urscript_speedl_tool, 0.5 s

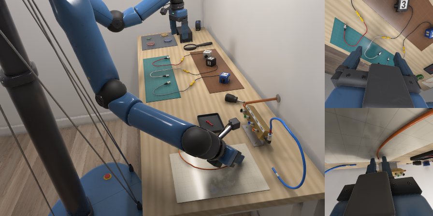R 161 601 619, 56 70 43, -61 0 79, 20. L 38 426 1339, 0 100 0, 49 0 -87, 94. Base. Camera 623, -6 54 84, 99 11 0

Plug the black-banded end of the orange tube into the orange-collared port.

speedl(in_tool([0.000, 0.000, 0.000, 0.00, 0.00, 0.00]), a=5) # right
rq_move(255) # right
speedl(in_tool([0.000, 0.000, 0.000, 0.00, 0.00, 0.00]), a=5) # left
rq_move(0) # left
set_base([0.000, 0.000, 0.000])
